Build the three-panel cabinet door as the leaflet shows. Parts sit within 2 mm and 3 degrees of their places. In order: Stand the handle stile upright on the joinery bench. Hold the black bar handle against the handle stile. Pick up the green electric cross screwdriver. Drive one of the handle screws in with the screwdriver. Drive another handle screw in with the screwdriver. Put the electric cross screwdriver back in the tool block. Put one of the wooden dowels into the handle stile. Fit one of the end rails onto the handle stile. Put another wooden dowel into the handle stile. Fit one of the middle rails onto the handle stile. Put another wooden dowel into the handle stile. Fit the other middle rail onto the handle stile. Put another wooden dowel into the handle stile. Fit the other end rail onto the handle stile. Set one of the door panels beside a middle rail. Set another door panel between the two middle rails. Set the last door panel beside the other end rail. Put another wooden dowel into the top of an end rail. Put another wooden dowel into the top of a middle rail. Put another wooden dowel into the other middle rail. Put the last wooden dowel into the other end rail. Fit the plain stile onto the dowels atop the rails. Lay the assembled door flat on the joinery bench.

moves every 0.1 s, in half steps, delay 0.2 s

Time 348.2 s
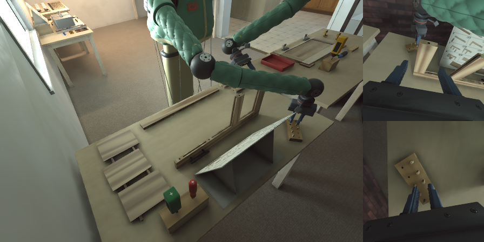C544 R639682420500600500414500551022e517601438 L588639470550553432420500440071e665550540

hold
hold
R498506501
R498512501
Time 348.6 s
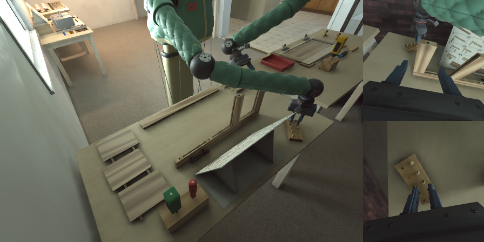C544 R639682420500600500414500551022e517601438 L588639470550553432420500440071e665551539

R498522501
R498530501
R499534503502500499500
R499532503
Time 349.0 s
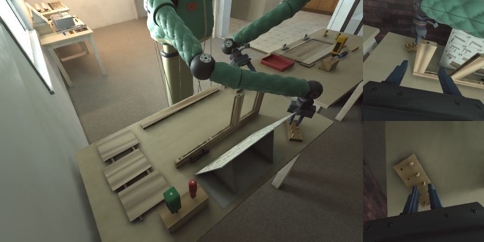C544 R639685419500600500414500551022e517603439 L588639470550553432420500440071e665551539

R498524501
R496518501
hold
R498504501
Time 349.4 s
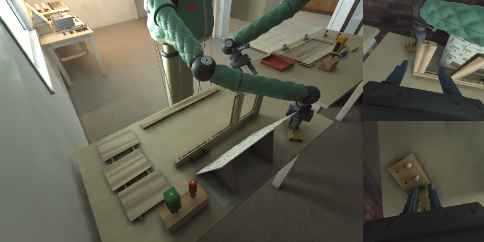C544 R639691419500600501414499551022e518606441 L588639470550553432420500440071e665550539

hold
hold
R498500501500500500478
hold
hold
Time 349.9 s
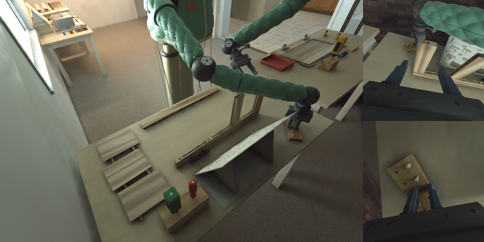C544 R639692419500600501414499551022e518607441 L588639470550553432420500440071e665551539

hold
hold
hold
R498498501
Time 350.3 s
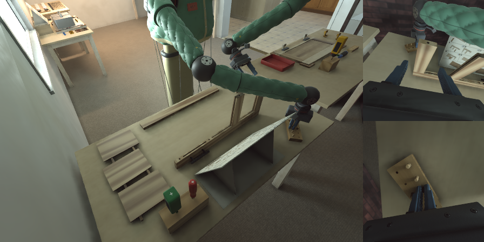C544 R639692419500600501414499551006e518606441 L588639470550553432420500440071e665551539

R498488501
R496476501
R492454501499502498500
R482434498500504500500e483470477
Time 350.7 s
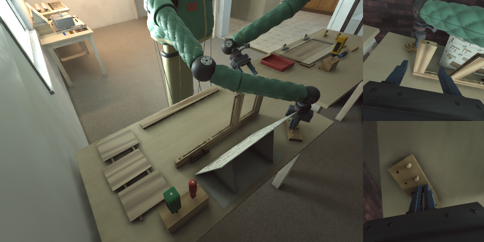C544 R639691419500600501414499551006e518606441 L588639470550553432420500440071e665551539

R466414494500506500500e463460464
R452406492500506500500e449458459
R435410490500508500500
R426414489501510502500
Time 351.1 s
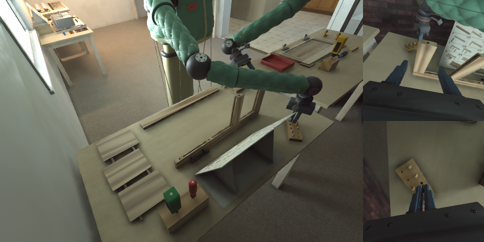C544 R634676418500600500416500554006e512600435 L588639470550553432420500440071e665550539

R413422485501510502500
R406430483503510501500
R399442482502510499500e405474467
R395452481500510500500
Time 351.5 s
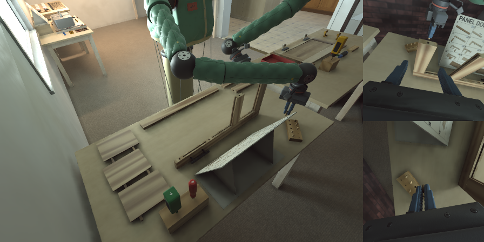C544 R619659416500600500419500559006e496593426 L588639470550553432420500440071e665550539

R391464481501508502500
R386472480501508502500
R386482480501510502500
R384490479500510500500e395490494
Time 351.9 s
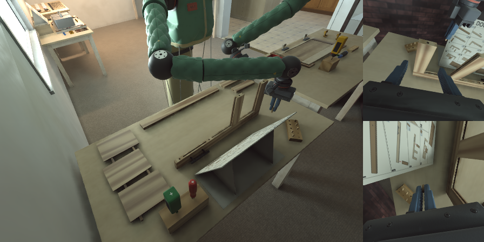C544 R597650411500600500423500564006e474588420 L588639470550553432420500440071e665550539

R382500480502510499500e393490499
R382506480502510499500
R384514481501510502500
R386520480501508502500
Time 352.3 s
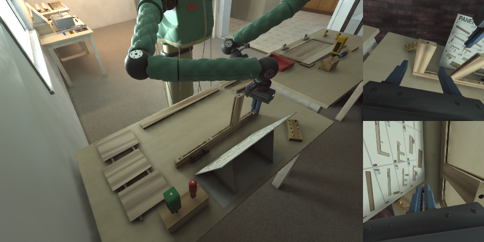C544 R573648407501600500428500570006e451586419 L588639470550553432420500440071e665550539

R391528483500508500500
R391538481500510500500e407496519
R398546484501510502500
R402554483501510502500
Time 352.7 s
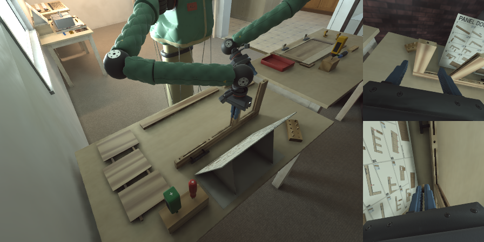C544 R550652402501600500433500574006e428586422 L588639470550553432420500440071e665550539

R410566486500508500500
R420574487498508501500
R443570491498506501500
R464564496500506500500
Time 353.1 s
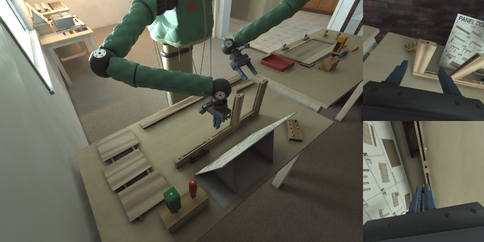C544 R530665399500600501438500578006e411586427 L588639470550553432420500440071e665551539

R485546499
R496528501
R499514503
hold
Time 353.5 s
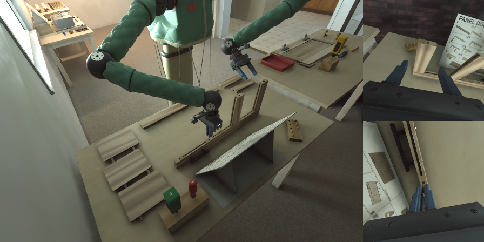C544 R524676397500600501440500580006e406589430 L588639470550553432420500440071e665551539

hold
hold
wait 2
R504498505
hold
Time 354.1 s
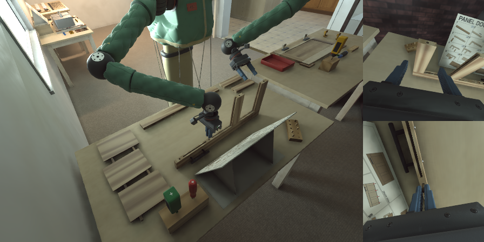C544 R523677397500600501440500580006e406590430 L588639470550553432420500440071e665551539

R504498505
hold
hold
hold
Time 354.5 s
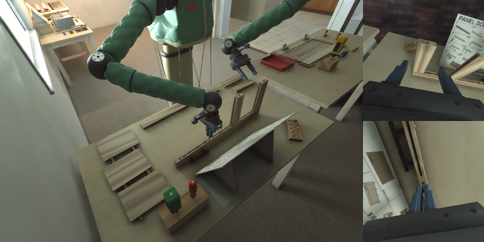C544 R524677398500600501440500580006e407590430 L588639470550553432420500440071e665551539

R501504502
R501506502
R501510502e509498497
R500512500498500501500
R500514500
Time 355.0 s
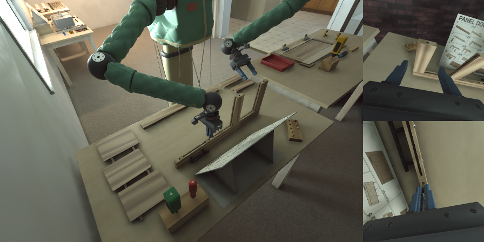C544 R524678398500600501440500580006e407590430 L588639470550553432420500440071e665551539

R499516503
R499512503
R499510503
R500510504
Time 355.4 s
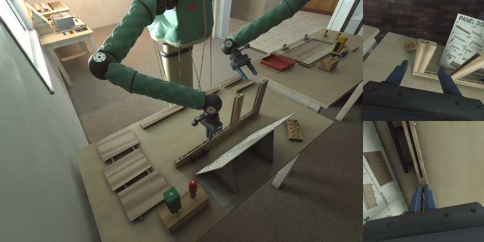C544 R524680397500600500440500580006e408590430 L588639470550553432420500440071e665550539

R501510502
R501508502
hold
hold
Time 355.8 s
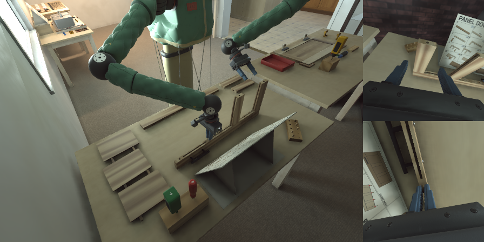C544 R524681397500600500440500580006e408591430 L588639470550553432420500440071e665550539

R501500502
hold
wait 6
R501500502500500500511
hold
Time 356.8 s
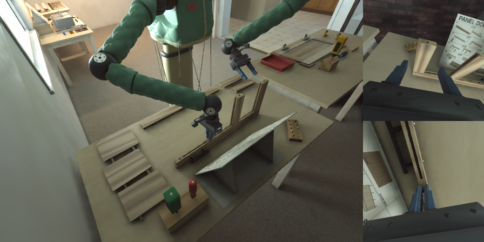C544 R524681397500600500440500580006e408591430 L588639470550553432420500440071e665550539

hold
hold
R500498504
R500496504
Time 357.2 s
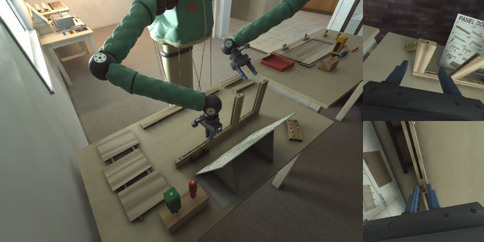C544 R524682397500600500440500580017e408591430 L588639470550553432420500440071e665550539

R501494502
R501486502
R501478504
R501478504
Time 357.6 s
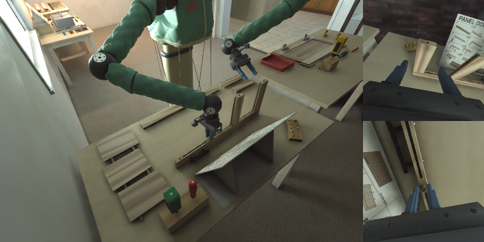C544 R524681397500600500440500580017e408591430 L588639470550553432420500440071e665550539

R501484504
hold
hold
hold
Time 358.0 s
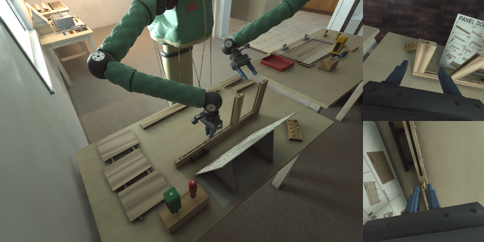C544 R524677398500600500440500580017e407589430 L588639470550553432420500440071e665550539

hold
R501500504500500500483
hold
hold
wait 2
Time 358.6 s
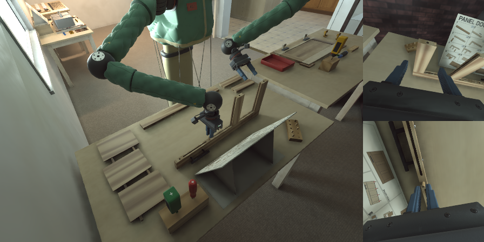C544 R524677398500600500440500580002e407589430 L588639470550553432420500440071e665550539

R499502503
R501506502
R501514502
R501520502
R499524503
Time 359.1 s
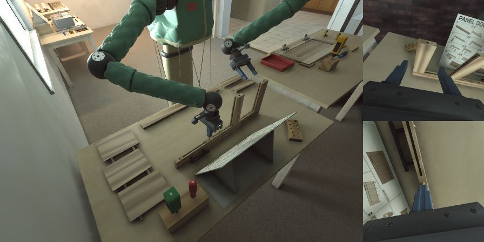C544 R524677398500600501440500580000e407589430 L588639470550553432420500440071e665550539

R499530503
R499532503
R499532503
hold
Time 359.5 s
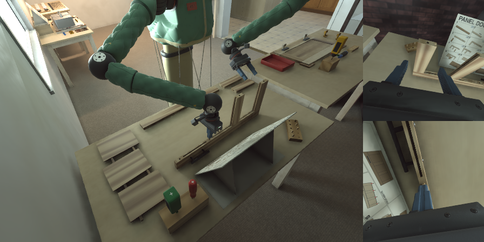C544 R524680398500600500440500580000e408591430 L588639470550553432420500440071e665550539

R499526503
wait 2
R499518503
R499508503
R499488503
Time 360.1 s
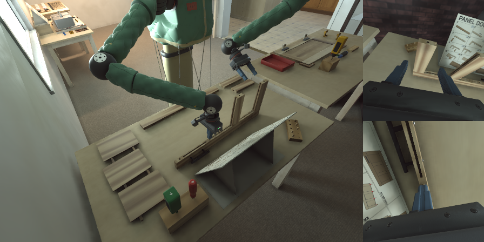C544 R524680398500600500440500580000e408591430 L588639470550553432420500440071e665551539

R499468503
R501456502
R500462504
R500480504
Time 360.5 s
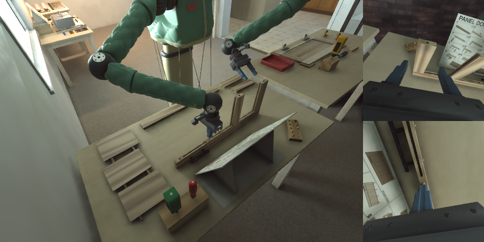C544 R524677397500600501440499580000e407590430 L588639469550553432420500440071e665551539

hold
hold
hold
hold
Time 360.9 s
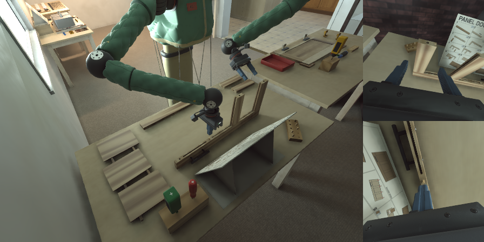C544 R524673398500600500440500580000e406588430 L588639470550553432420500440071e665550539

R501500504
R504500511500500500540 L506496504503500501500
R509500524501500497540 L514486503506500504500
R517500547502500495540e504500499 L529468502512500510500
R524498572502500493540 L544450503521500516500
R528498594504500492540 L559434504525500521500
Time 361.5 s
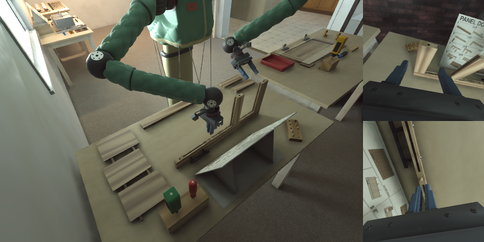C544 R525673401501600501440500580019e406589430 L589637470549556433420500440071e666549541

R531502608505500492523 L569428507530500523500
R534504609507502491500 L572432505530502523500
R537506612507502489500 L580434502531502525500
R538506608507502489500 L582448504530500523500
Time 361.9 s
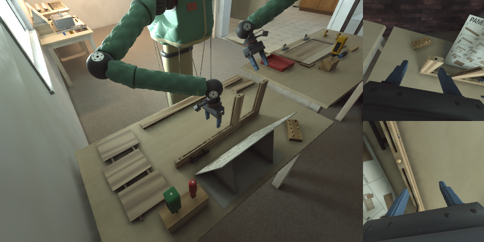C544 R531673420507600504441501580071e405590431 L602624470540574446420500440071e676535558

R542506608507500489500e525522497 L587458504529500521500
R546506607507500491500e533528496 L574472505524500519500
R551506605507500491500e537534497 L553486504517500513500
R553506604507502489500e542540499 L531494503509500507500
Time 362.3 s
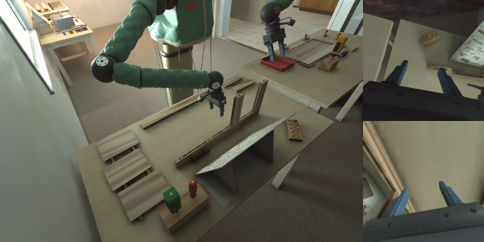C544 R539674441514599508442502581071e408595431 L619614470527589462419499441071e682524578

R554506599507502489500 L511500502503500503500
R555506601507502491500
R558506600507500491500 L499502503
R559506597507500489500
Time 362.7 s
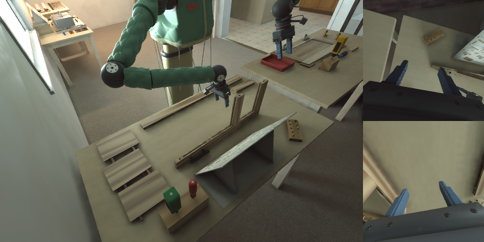C544 R551675463521597513443502582071e416602431 L624612470522592468419498441071e684522584

R561508597507500489500
R563506596507502489500e569550509
R566506597509502490500e574550511
R566506593509500490500
